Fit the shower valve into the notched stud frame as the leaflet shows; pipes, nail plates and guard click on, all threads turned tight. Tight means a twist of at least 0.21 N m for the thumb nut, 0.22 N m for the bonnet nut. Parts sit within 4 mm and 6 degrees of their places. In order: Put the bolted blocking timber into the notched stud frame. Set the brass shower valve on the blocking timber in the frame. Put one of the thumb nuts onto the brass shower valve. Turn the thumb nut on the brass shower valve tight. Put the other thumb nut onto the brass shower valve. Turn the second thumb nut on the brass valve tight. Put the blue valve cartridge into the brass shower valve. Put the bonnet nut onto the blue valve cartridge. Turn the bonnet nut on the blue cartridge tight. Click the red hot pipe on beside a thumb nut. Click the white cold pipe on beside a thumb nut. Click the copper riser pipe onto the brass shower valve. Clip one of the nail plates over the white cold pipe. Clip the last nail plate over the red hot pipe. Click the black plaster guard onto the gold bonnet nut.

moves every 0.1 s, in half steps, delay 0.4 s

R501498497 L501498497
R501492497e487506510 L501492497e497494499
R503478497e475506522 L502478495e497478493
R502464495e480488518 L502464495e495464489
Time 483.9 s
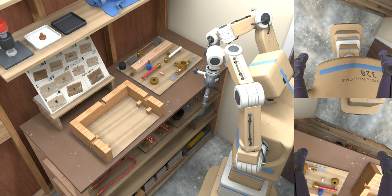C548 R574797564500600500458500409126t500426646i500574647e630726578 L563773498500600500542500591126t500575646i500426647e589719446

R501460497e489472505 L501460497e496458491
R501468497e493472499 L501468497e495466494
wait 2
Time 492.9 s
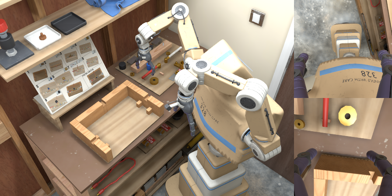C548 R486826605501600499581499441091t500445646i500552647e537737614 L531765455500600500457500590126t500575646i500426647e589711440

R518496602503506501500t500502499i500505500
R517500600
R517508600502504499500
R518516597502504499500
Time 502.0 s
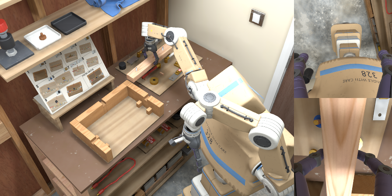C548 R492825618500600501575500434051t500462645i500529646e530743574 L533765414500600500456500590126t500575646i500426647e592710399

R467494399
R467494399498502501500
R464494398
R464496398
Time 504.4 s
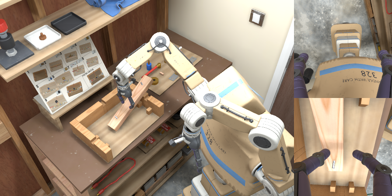C548 R462826538505600506576500436060t500460646i500536647e508735550 L533765414500600500456500590126t500575646i500426647e592710399

R506508513519498485500
R506506508
hold
hold
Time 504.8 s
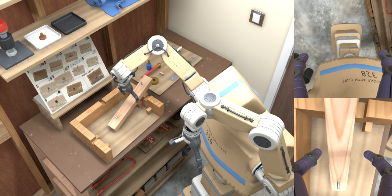C548 R465825547517596522579500438079t500452646i500547647e503735542 L533765414500600500456500590126t500575646i500426647e592711399

hold
R503518497
R500538496503500501500
R501546497
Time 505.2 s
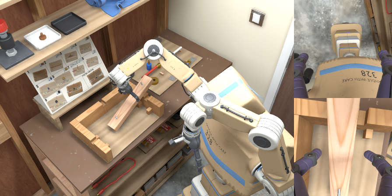C548 R465826549521594526579500439079t500452646i500548647e501736539 L533765414500600500456500590126t500575646i500426647e592711399

R504538498
R504524498
R504512498
R504504498
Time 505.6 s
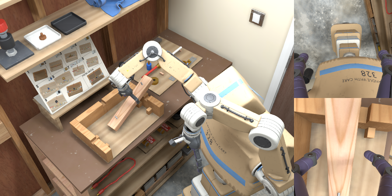C548 R465833548521594528579501439079t500452646i500548647e498739539 L533765414500600500456500590126t500575646i500426647e592711399

hold
hold
hold
hold
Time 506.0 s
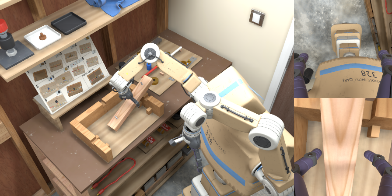C548 R465838548520594527579501439079t500452646i500548647e497741540 L533765414500600500456500590126t500575646i500426647e592711399

hold
R503496501
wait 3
R506494504499502498500
R510492507498502496500
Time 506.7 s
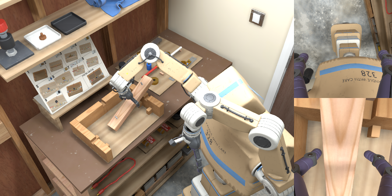C548 R465838549520594527579501439079t500452646i500548647e497741540 L533765414500600500456500590126t500575646i500426647e592711399

hold
hold
hold
Rt500506500i500495500
hold
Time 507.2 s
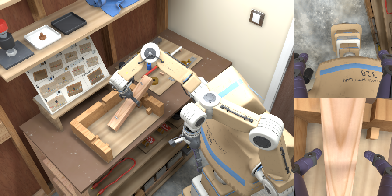C548 R466837550522594526578499438079t500452646i500548647e497741540 L533765414500600500456500590126t500575646i500426647e592711399

hold
Rt500504500i500495500
Rt500504500i500495500
Rt500504500i500495500
Rt500499500i500495500
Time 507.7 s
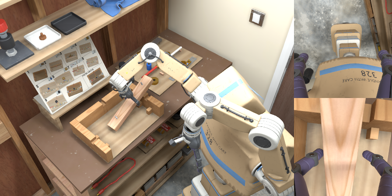C548 R466837549522594526578499438070t500457646i500544647e497741540 L533765414500600500456500590126t500575646i500426647e592711399

Rt500499500i500495500
Ri500495500
Ri500495500
Ri500495500
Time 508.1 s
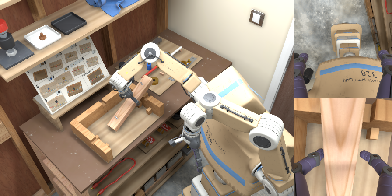C548 R465837550522594526578499438062t500459646i500538647e497741540 L533765414500600500456500590126t500575646i500426647e592711399

Ri500495500
Ri500495500
Rt500501500i500498500
Rt500515498i500480494
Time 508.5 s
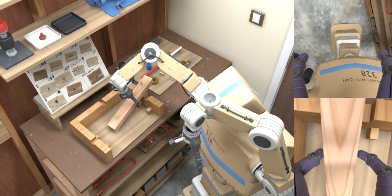C548 R466837549522594526578499438058t500458646i500533647e497741540 L533765414500600500456500590126t500575646i500426647e592711399

Rt500528493i500462484
Rt500537488i500452474
Rt500535489
Rt500536488i500451474
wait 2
R500468491496502502500
R498442481494502505500
R493440470488504512500
R491454462483504516500
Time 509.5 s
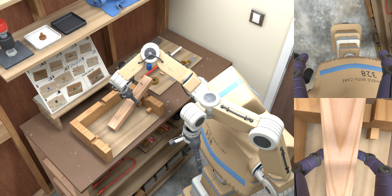C548 R466837550522594526578499438051t500462645i500529646e497741540 L533765414500600500456500590126t500575646i500426647e592711399

R487470453480504518500
R484480446480504518500
R481490434482506517500
R477496427484504514500
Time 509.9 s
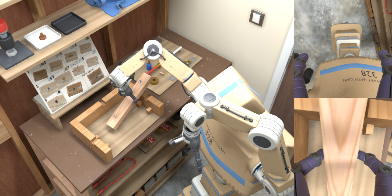C548 R464828545517597519577499436051t500462645i500529646e503736544 L533765414500600500456500590126t500575646i500426647e592711399

R481500434487502510500
R485500448491502509500
R493498470494502507500
R499496489
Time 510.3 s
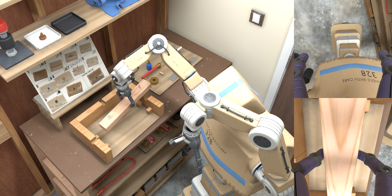C548 R459826532505600506575500434051t500462645i500529646e505736547 L533765414500600500456500590126t500575646i500426647e592711399

hold
hold
R503498501495500502500
R503502503489500505500
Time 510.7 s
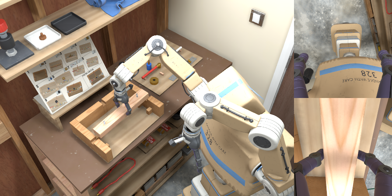C548 R456827523500600500574500433051t500462645i500529646e504737547 L533765414500600500456500590126t500575646i500426647e592711399

R503510503491500504500
R504520500
R504536498
R504546498
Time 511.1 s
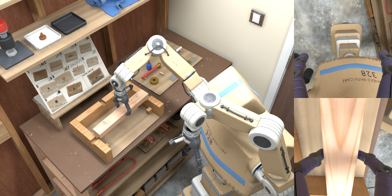C548 R456827523499600497574499433051t500462645i500529646e505739550 L533765414500600500456500590126t500575646i500426647e592711399

R504550498
R504542500
R504526500
R504510500
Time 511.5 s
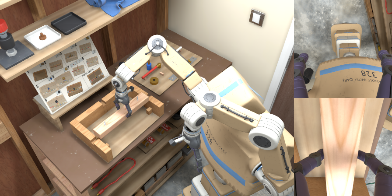C548 R456834523498600494574498433051t500462645i500529646e503743552 L533765414500600500456500590126t500575646i500426647e592711399

R504500500
hold
hold
R503496501
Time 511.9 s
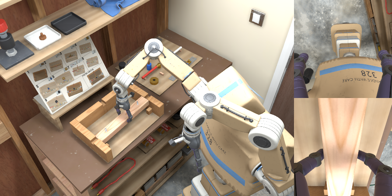C548 R456843523498600495574498433051t500462645i500529646e501746552 L533765414500600500456500590126t500575646i500426647e592711399

R503498501
R504500498
R504500498
R504500500
R504500500
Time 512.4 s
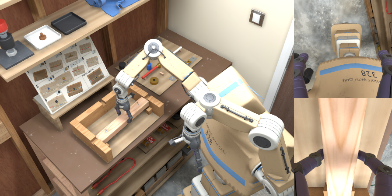C548 R456844523498600494574498433051t500462645i500530646e500747552 L533765414500600500456500590126t500575646i500426647e592711399

R504500500
R504500500
R504498500
hold
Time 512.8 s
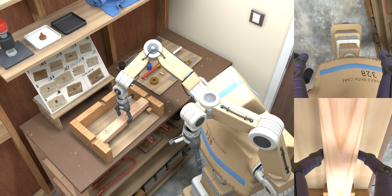C548 R456845523498600494574498433051t500462645i500530646e500747552 L533765414500600500456500590126t500575646i500426647e592711399

hold
R504500500
R504508500
R505510502
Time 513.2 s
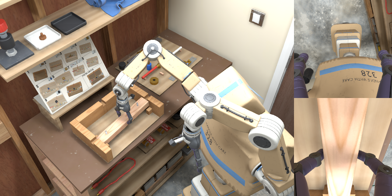C548 R456846523498600495574498433051t500462645i500529646e500748552 L533765414500600500456500590126t500575646i500426647e592711399

R505508502
R505506502
R504504500
hold
